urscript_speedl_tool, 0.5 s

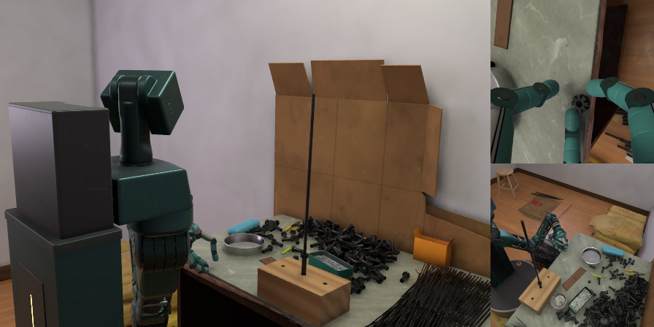R -106 562 1314, 59 79 14, -77 61 -17, 35, tips 0 -26 153, 23 13 152, -22 12 152. Camera 1303, 0 19 98, 100 -2 0

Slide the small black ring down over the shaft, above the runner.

speedl(in_tool([0.005, 0.010, 0.002, -0.07, -0.35, 0.27]), a=5)
rq_move(189)
set_thumb([0.000, 0.000, 0.000])
set_index([0.000, 0.000, 0.000])
set_middle([0.000, 0.000, 0.000])
